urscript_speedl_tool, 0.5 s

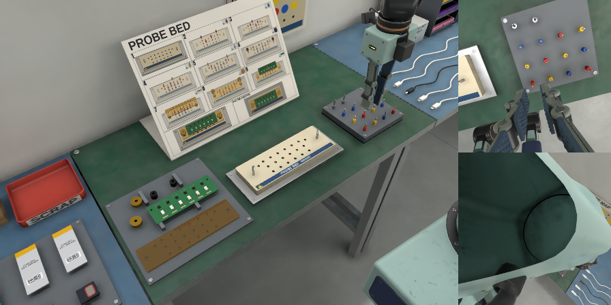R 312 574 707, 1 100 -1, 83 0 55, 20. Base. Camera 690, -4 72 69, 100 5 0

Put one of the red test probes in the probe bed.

speedl(in_tool([0.003, -0.001, 0.021, -0.01, 0.00, -0.01]), a=5)
rq_move(218)
set_base([0.000, 0.000, 0.000])
